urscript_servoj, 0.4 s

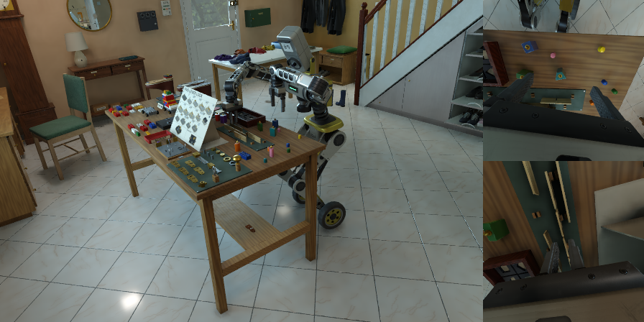R joints 115 -2 -118 57 -53 82 -51, 521 14 888, 0 0 -100, 98 18 0, 19. L joints 127 49 -93 124 -56 97 -103, 300 160 970, 0 0 -100, 0 100 0, 110. Torso joints 253. Base. Camera 1158 1874 1609, -30 -84 -45, -92 37 -8
servoj([2.0100, -0.0358, -2.0669, 0.9871, -0.9197, 1.4344, -0.8911]) # right
rq_move(210) # right
servoj([2.2239, 0.8531, -1.6279, 2.1651, -0.9697, 1.6879, -1.8048]) # left
rq_move(0) # left
set_torso([0.253])
set_base([0.000, 0.000, 0.0000])

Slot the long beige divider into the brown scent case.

servoj([1.9554, -0.0326, -2.1181, 1.0389, -0.9381, 1.3351, -0.8784]) # right
servoj([2.2211, 0.8538, -1.6299, 2.1684, -0.9735, 1.6845, -1.8039]) # left
set_torso([0.255])
set_base([0.000, 0.000, -0.0002])
